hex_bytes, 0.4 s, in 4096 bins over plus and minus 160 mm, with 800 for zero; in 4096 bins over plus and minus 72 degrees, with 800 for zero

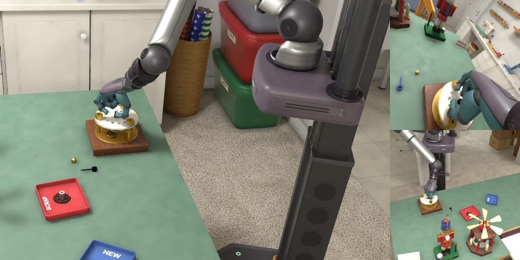R -145 878 1411, 0 100 0, -92 0 40, 12, tips 17 28 107, 17 66 108, 6 44 74, -10 40 64, -21 39 58. Base. Camera 977, 6 54 84, 99 -11 0

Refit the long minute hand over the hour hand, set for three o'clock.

BC86CE9BA7E87F9B4ADE5800800800800800800800800800800800800802800814800800800
